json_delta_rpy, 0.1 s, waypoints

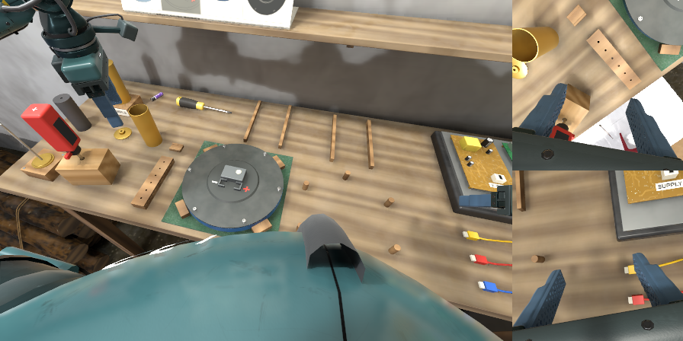R 412 -364 133, 49 4 -87, 9 -100 0, 76. L 404 394 217, 0 0 -100, -82 -58 0, 67. Base. Head 14 53. Camera 101 18 517, 58 15 -80, 24 -97 0

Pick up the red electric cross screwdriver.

{"right": {"rotation": {"roll": -0.1, "pitch": 0.1, "yaw": -0.7}}, "left": {"position": {"x": -8.0, "y": 24.0, "z": 9.3}, "rotation": {"roll": 0.1, "pitch": 0.6, "yaw": -4.2}}, "base": {"forward": -0.4, "left": 0.0, "turn_left": 0.0}}
